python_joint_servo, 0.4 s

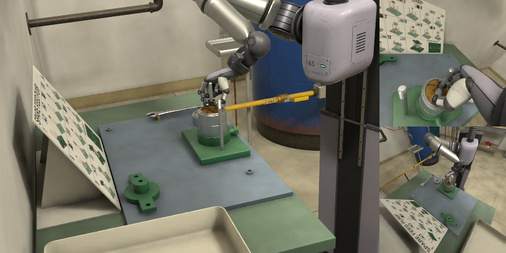R joints 126 38 56 138 69 94 -3, 423 -114 138, 43 15 -89, 30 -95 -1, 8, tips 15 24 90, 15 52 91, 5 37 52, -8 36 47. Torso joints 778. Base. Camera 1228 890 658, -53 -74 -41, -79 61 -8
arm.servo_j([2.192, 0.670, 0.978, 2.402, 1.212, 1.648, -0.059])
arm.gripper.move(0.008)
arm.move_thumb(0.015, 0.024, 0.090)
arm.move_index(0.015, 0.052, 0.091)
arm.move_middle(0.005, 0.037, 0.052)
arm.move_ring(-0.008, 0.036, 0.047)
torso.move(0.778)
base.move(0.000, 0.000, 0.000)

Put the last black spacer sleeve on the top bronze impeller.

arm.servo_j([2.199, 0.671, 0.986, 2.398, 1.228, 1.654, -0.061])
arm.gripper.move(0.012)
arm.move_thumb(0.015, 0.021, 0.090)
arm.move_index(0.015, 0.056, 0.092)
